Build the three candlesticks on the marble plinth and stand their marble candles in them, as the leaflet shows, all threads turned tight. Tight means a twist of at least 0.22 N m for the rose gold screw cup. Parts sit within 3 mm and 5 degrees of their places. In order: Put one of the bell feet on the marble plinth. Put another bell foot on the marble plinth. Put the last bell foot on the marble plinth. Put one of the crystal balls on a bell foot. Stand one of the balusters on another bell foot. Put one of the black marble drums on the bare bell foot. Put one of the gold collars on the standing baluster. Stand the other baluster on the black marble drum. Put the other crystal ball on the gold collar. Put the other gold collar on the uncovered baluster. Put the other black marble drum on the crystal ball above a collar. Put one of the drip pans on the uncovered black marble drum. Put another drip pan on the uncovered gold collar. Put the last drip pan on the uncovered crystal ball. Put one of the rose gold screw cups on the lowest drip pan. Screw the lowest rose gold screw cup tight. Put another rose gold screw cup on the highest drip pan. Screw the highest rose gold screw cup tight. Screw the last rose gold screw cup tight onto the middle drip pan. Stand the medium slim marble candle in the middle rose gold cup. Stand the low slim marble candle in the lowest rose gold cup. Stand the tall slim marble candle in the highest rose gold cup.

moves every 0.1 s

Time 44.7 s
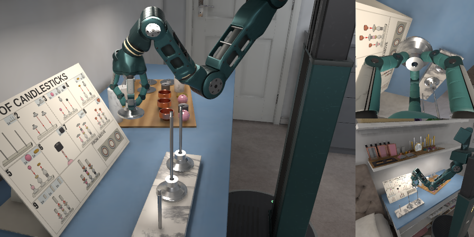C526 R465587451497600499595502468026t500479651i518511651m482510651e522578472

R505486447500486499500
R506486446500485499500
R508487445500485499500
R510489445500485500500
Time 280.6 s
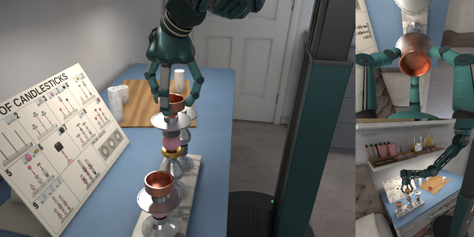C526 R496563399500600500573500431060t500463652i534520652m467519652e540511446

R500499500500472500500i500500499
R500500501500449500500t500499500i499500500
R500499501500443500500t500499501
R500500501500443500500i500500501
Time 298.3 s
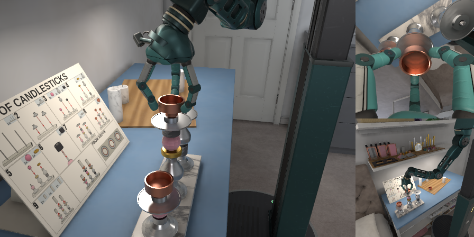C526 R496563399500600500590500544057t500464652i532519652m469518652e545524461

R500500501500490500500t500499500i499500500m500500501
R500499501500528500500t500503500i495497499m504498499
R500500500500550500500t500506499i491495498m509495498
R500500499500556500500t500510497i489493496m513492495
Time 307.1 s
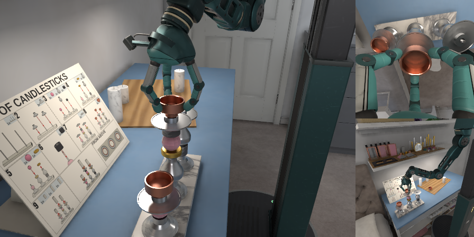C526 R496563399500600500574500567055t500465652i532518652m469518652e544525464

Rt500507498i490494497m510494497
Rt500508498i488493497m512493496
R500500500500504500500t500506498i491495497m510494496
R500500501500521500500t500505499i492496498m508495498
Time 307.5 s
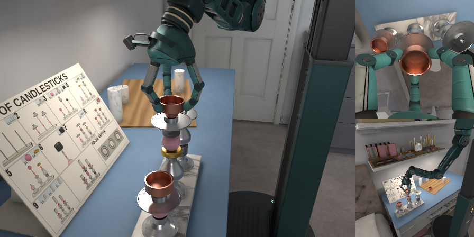C526 R496563399500600500577500563052t500466652i530518652m470517652e544525464

R500500501500540499500t500503499i494497498m507496498
R500500500500552499500m506497498
R500500500500556500500m506497498
R500500500501557501500m507497498
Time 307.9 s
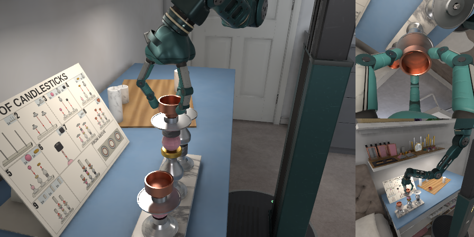C526 R496563400500600499600500494053t500466652i531518652m470517652e545521457

R500500500501557500500i495497499m505497499
R500499499500556500500t500501500i498499500m502499500
R500499499500547500500t500499500i501500500m499500500
R500499499500510500500t500499500i501501500m499501500
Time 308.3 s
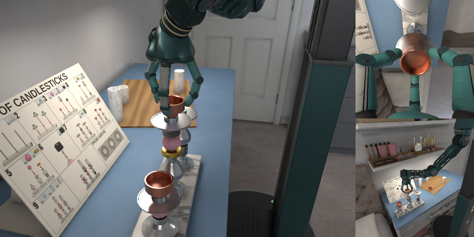C526 R496563400500600500573500431055t500465652i532518652m469518652e540511446

R500500499500471500500t500498500i502501500m498501500
R501500500500450500500t500498500m498501500
R501500501500444500500t500498500m498501500
R500500502499443500500
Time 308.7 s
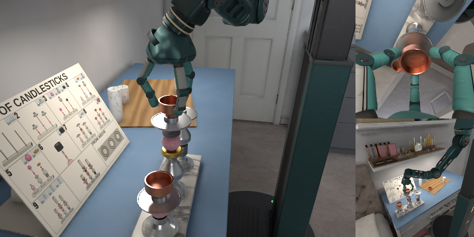C526 R497563399501600500600499495059t500462652i533519652m467519652e544519454

R499500501499443500500t500502500i498499500m502499500
R499500501500445500500t500502500i497498500m503498500
R499500500500453501500t500505499i493496498m507496498
R500500500500489501500t500499500i499500500m501500500
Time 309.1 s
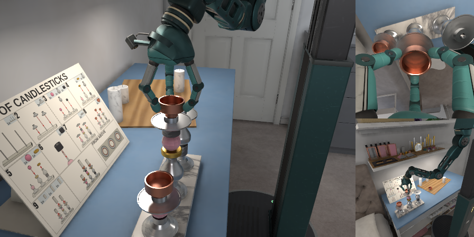C526 R496563399500600500580500560054t500465652i531518652m469518652e545525463

R500500501500529500500t500503500i496497499m505497499
R500500500500551500500t500506499i491495498m509495498
R500500499500556500500t500510497i488493496m512493496
R500500499500557500500
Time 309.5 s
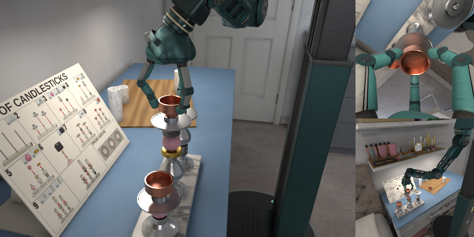C526 R497563400501600500600499495052t500466652i530517652m470517652e545521457

R499500499500557500500t500506499i493496498m508495498
R499499499500556500500t500502500i498499500m503498500
R499499499501547501500t500499500i501500500m499500500
R499499499501511500500t500498500i501501500m499501500
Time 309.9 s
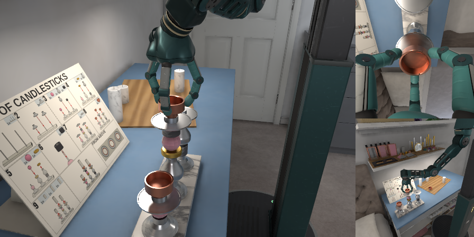C526 R496563400499600500573500432055t500464652i532518652m470518652e540511446

R500500499500472500500t500498500i501501500m498501500
R501500500500450500500t500497500i501501500m497502500
R501500502500444500500t500498500
R500500502500443500500
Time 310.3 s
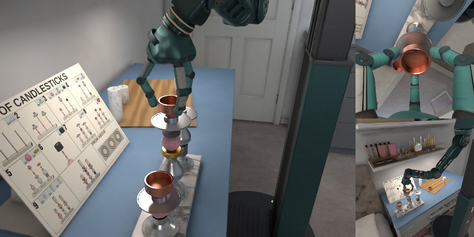C526 R497563399500600500600500495060t500461652i533519652m467519652e544519454

R499500502500443500500t500503500i498499500m503499500
R499500501500444500500t500502500i497498500
R499500500500453500500t500505499i492496498m508496498
R500500500500490500500t500500501i499500500m501500500
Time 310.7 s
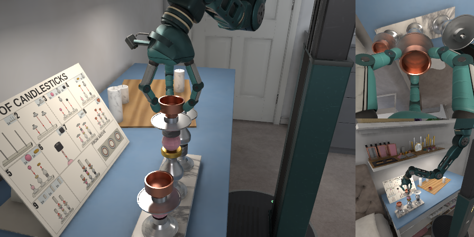C526 R496563399500600500580499560055t500465652i531518652m469518652e544525463

R500500501500529500500t500503500i495497499m505497499
R500500500500550500500t500507498i491495497m510494497
R500500499500556501500t500510497i488493496m513493496
R500500499500558501500t500508498i490494497m511494497
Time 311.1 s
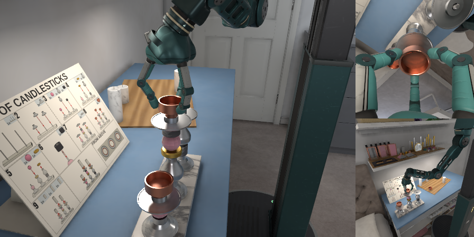C526 R497563400500600500600500495052t500466652i530517652m470517652e545521457

R499500499500557500500t500505499i493496498m507496498
R499499499501556500500t500501500i498499500m502499500
R499499499501547500500t500499500i501500500m499500500
R499500499501511500500t500499500i501501500m499501500
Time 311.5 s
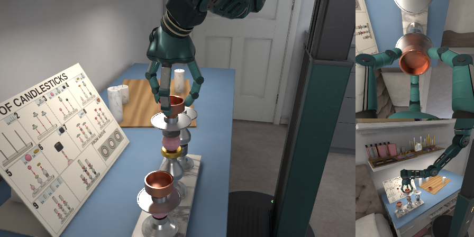C526 R496563400500600500573500432055t500464652i532518652m469518652e540511446

R499500499500472500500t500498500i501501500m498501500
R500500500500450500500t500498500i501501500m497502500
R501499502500444500500
R500500502500443500500
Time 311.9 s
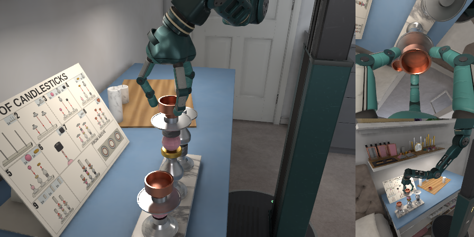C526 R496563399500600500600500495060t500462652i534519652m467519652e544519454

R500500501500443500500t500503500i498499500m502499500
R500501501500444500500i497498499m503498499
R499500501500453500500t500506498i492496498m508496498
R499500501500490500500t500501500i499500500m500500501
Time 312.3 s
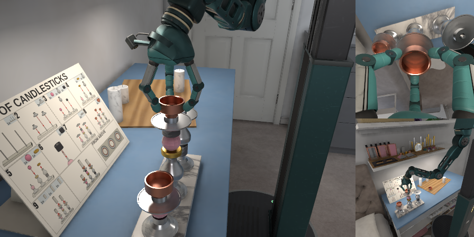C526 R496563400500600500580500560054t500466652i531518652m469518652e545525463

R500500500500529500500t500504499i496498499m504498499
R501500500500550500500t500507499i492495498m510494498
R500500499500556501500t500510497i488493496m514492495
R500500499500558501500i489494497m512493496
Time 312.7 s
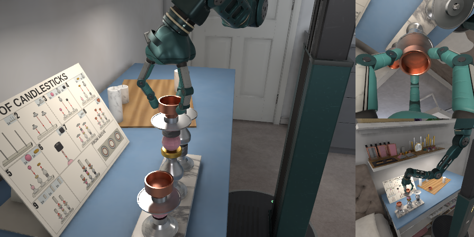C526 R496563400500600500600500494052t500466652i530518652m470517652e545521457

R500500499500557500500t500506498i492496498m508495497
R500499499500555500500t500502500i497499500m502499500
R499499499501547500500t500499500i501500500m499500500
R499499499501511500500t500499500i501501500m498501500
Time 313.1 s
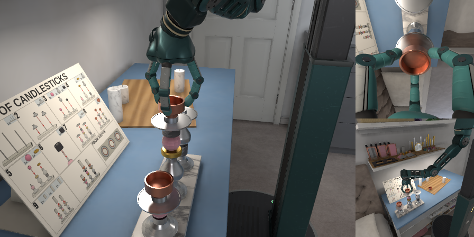C526 R496563400500600500573500432055t500465652i532518652m469518652e540511446

R500500499500472500500t500498500i502501500m498501500
R501500501500450499500t500498500i501501500m497502500
R501500502500444500500t500498500m498501500
R500500502500443500500
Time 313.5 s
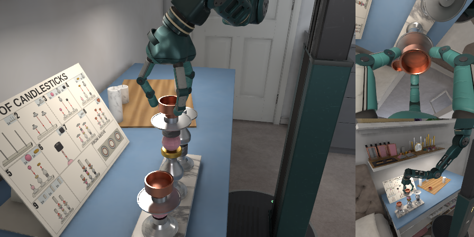C526 R497563399500600500600500495060t500462652i534519652m467519652e544519454

R500500501500443500500t500502500i498499500m502499500
R499500500500445500500
R499501500500450500500t500506499i493496499m507496499
R499500501499468501500t500501500i499500500m500500501
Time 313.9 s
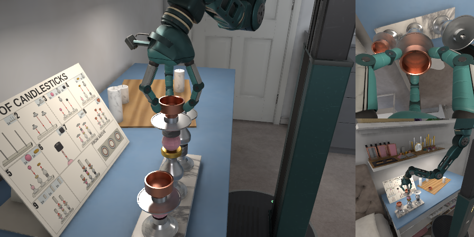C526 R496563399500600500577499564054t500465652i532518652m469518652e544525463

Rt500503499i495497499m504498499
Rt500506498i491495497m509495497
Rt500509497i488493496m513493495
R500500500500504499500t500509497i488493496m514492495
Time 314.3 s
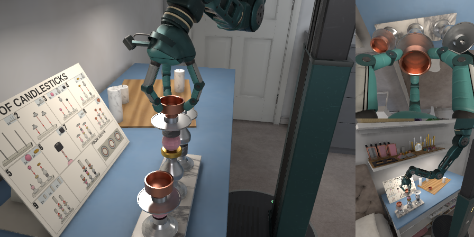C526 R496563399500600499574501567052t500467651i530518652m470518652e544526464

R500500500501521499500t500511497i486492495m516491494
R500500500501540500500i485491495
R500500500500552500500t500511497i484491495m516490494
R501500500500556500500i485492495
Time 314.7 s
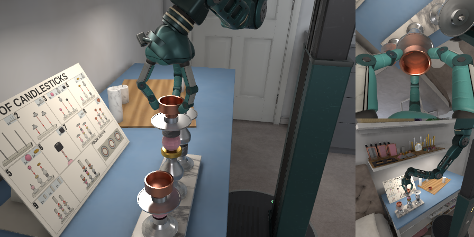C526 R496563400500600500599500515052t500467651i530517652m470517652e545523459

R501500500500558500500t500510497i485492495m516491495
R500500500500557500500t500508498i489494497m511493497
R500499499500555500500t500503499i496498499m504498499
R500499499501547500500t500499500i501500500m499500500
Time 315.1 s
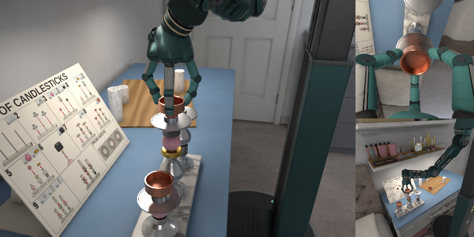C526 R496563400500600500580500439053t500466652i531518652m470518652e542514449

R500500499500511500500t500499500m499501500
R500500499500472499500t500498500i501501500m498501500
R501500500500450499500t500498500i501500500m498501500
R501499501500444500500
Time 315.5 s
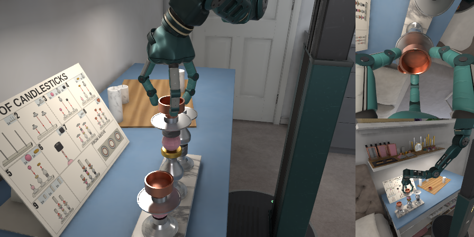C526 R496563399501600500597499474058t500463652i533519652m468518652e543516451

R500500501499443500500
R499500501499443500500t500501500i498499500m502499500
R499500501500445500500
R499500501500453501500t500505499i493496498m507496498
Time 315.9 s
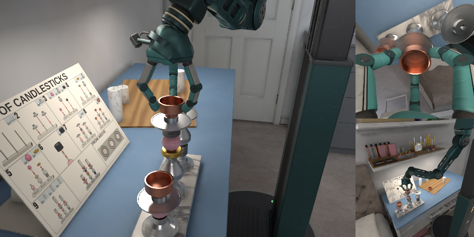C526 R496563400501600500586499552056t500464652i532519652m469518652e545524461

R500500500500489501500t500509498i487493496m512493496
R500500501500528500500t500513496i482490493m518490493
R500500500500551500500i484491494m517490494
R500500500500557500500
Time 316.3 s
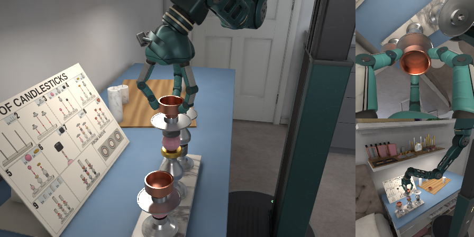C526 R496563400500600500599500515052t500467651i530517651m470517651e545523459

R501500500500558500500
R500500500500558500500
R500500499501556500500
R500499499501551500500
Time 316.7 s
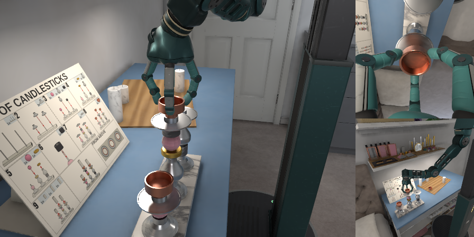C526 R496563400500600500580500440052t500466651i530517651m470517651e542514449

R500499499501533501500
R499499500500514500500
hold
Ri483490494m514492495
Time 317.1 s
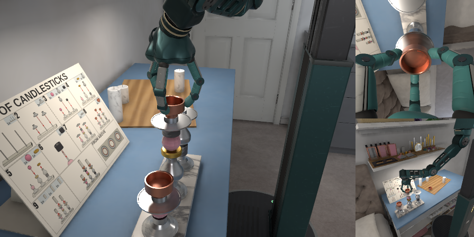C526 R496563399500600499567500426051t500466651i531518651m472516651e539509445

hold
hold
Rt500506499i491495498m507496498
Rt500501500i500500501m501500500
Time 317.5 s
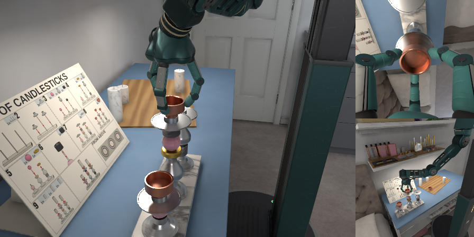C526 R496563399500600500567500426052t500466652i531518652m471517652e539509445

Rt500499500i501500500m499500500
Rt500498500i501501500m499501500
Rt500498499i501501499m499501499
Rt500497500i502501500m498501500
Rm498501500
Rm497502500
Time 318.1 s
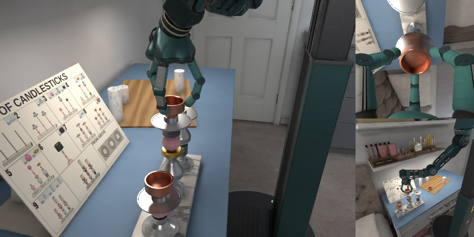C526 R496563400500600500566500425059t500462652i534520652m468518652e539509445

Rt500498500m497502500
hold
Rt500498501i501501501m498501501
hold
Ri501501500
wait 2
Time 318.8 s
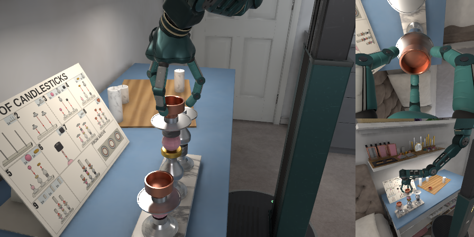C526 R496563400500600500566500425065t500459653i535520652m465520653e539509445

R500500500500479500500t500502499i497498499m503498499
R500500500500458500500t500506499i492496499m507496499
R501501501500446500500t500502500i498499500m502499500
R501500501500444500500t500499501i501501501m499501501
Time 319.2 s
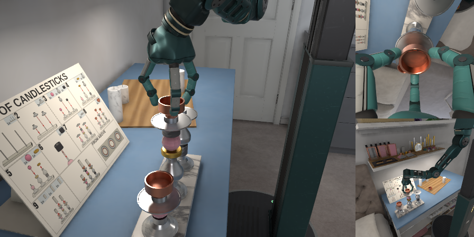C526 R497563399501600500597499475057t500463652i532519652m469518652e543516451

R500500501500443501500
R499500501500443501500t500502500i498499500m502499500
R499500501500445500500t500504499i495497499m505497499
R499500501500454500500t500509498i489494497m511494497
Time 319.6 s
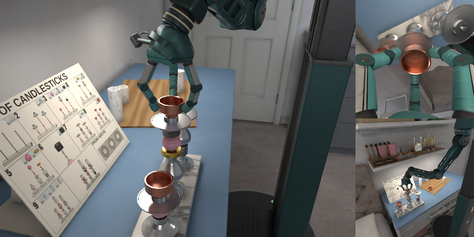C526 R496563399500600500585499552055t500464652i532518652m469518652e545524461

R499500501499490500500t500504500i499500500m503498500
R499500501500528500500t500503500i495497499m506497499
R500500500500550500500t500508498i488493497m513493496
R500500499500556500500t500514495i482490493m519489492
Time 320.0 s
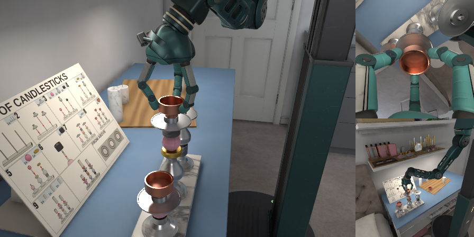C526 R497563400501600499599499516052t500465652i530517652m470517652e545523459

R500500499500558500500
R499500500501558500500m517490493
R500499500501557500500
R499499499501552501500m517490494
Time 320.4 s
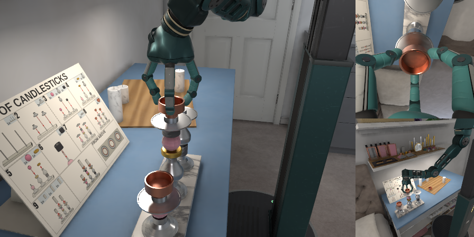C526 R496563400500600500580500440051t500466652i530517652m471517652e542514449

R499499500501533500500
R500499500500514500500
hold
hold
hold
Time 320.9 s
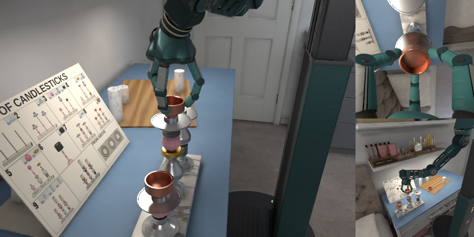C526 R496563399500600500567500426051t500466652i530517652m472516652e539509445

hold
Rt500507498i491494497m508495497
Rt500501500i499500500m501500500
Rt500499500i501500500m499500500
Rt500498500i501501500m499501500
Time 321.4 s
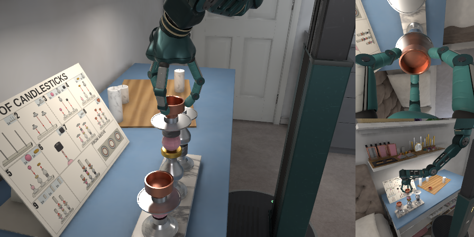C526 R496563400500600500566500425055t500464652i532518652m470517652e539509445

Rt500498500i502501500m499501500
Rt500497500i502501500m498501500
Ri503502500m498501500
R500500500i501501500
Rt500499500i501501500m497501500
Rt500499500
Rt500499500m498501500
Rt500499500
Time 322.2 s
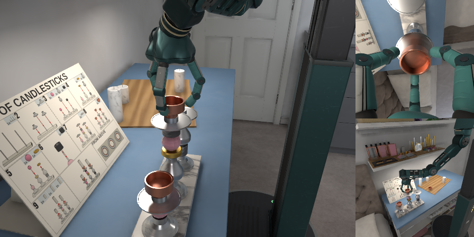C526 R496563400500600500566500425063t500460652i535520652m465520652e539508445

hold
hold
R500500500500477500500t500497500i503501500m498501500
R500498500500458500500
R501488502500466500500m498501500
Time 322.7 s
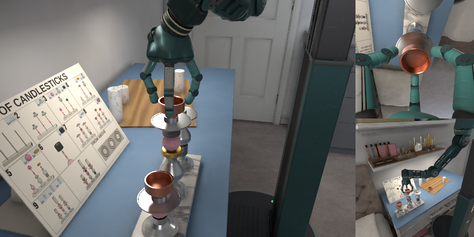C526 R496562399500600500588500453067t500458652i536521652m464521652e542513448

R500476505
R498475517500497500500
R497481532
R497489545500500500500
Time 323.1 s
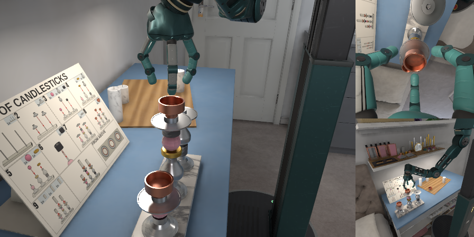C526 R496553408500600500591500459068t500457652i537521652m464521652e542518453

R496497552
R496506555
R497513554500501500500
R497520551501503500500
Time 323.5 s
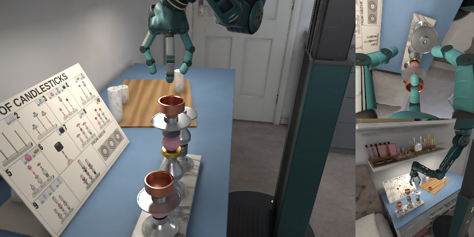C526 R494556431500600499591500458068t500457652i537521652m463521652e545528469

R496525549501504500500
R496528546501504500500
R497529546500505500500
R497529546500505500500
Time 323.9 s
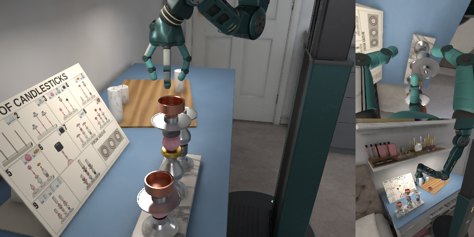C526 R493568451500600499588499452068t500457652i537521652m463521652e551535483

R497528546500506500500
R497528546501506500500
R497527547501506501500
R497528548501506501500
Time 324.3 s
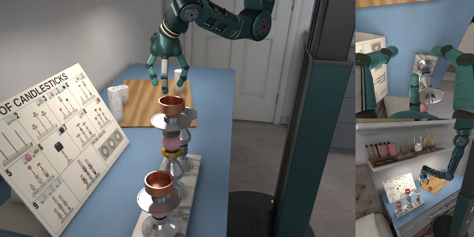C526 R491580471500600500583500444068t500457652i537521652m463521652e558538495

R497528548500506500500
R498528548500506500500
R498528547500506501500
R498530545501506501500
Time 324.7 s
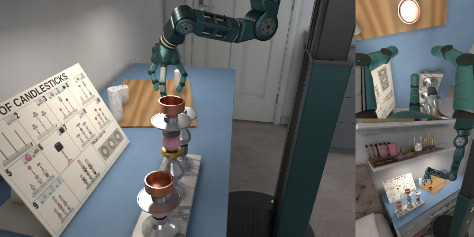C526 R490592491500600499578499437068t500457652i537521652m463521652e565539501

R498532543501506500500
R498535539501506500500
R498537534501505501500
R499534523501503501500
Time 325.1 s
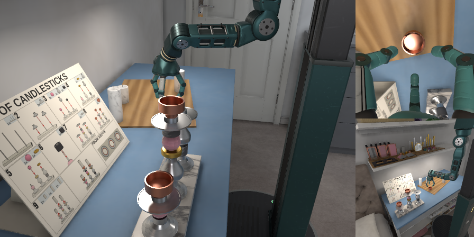C526 R489607506500600500573499431069t500457652i537521652m463521652e567539502

R500527512
R500515504
hold
R499500500
hold
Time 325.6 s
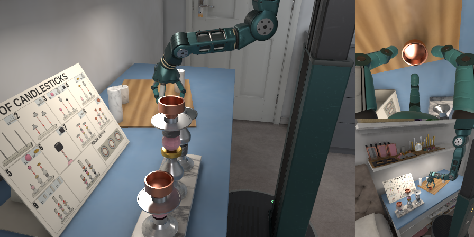C526 R489612508500600500573500431069t500457652i537521652m463521652e566539502

R500500500
R500505500
R500511500t500502500i499499500m501499500
R499516500t500503500i496498500m504498500
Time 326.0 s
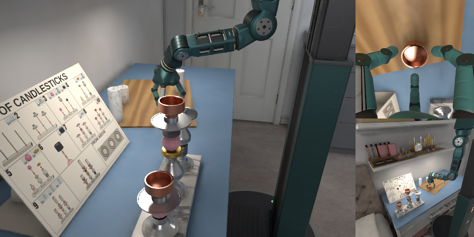C526 R489615508500600500573500431068t500458652i537521652m464521652e565539502

R499519500500501500500t500501500i498499500m502499500
R500516500t500506500i494497500m506497500
R500511500t500509500i496498500m504498500
Rt500504500i496498500m504498500
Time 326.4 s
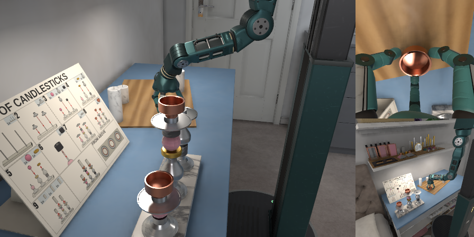C526 R489621508500600500572500431056t500465652i532519652m469518652e563539502

R500501500t500504500i496498500m504498500
Rt500501500i499499500m501499500
Rt500506499i493496498m507496498
R500498500t500510497i488493496m512493496
R500487498500498500500t500513496i484491494m516491494
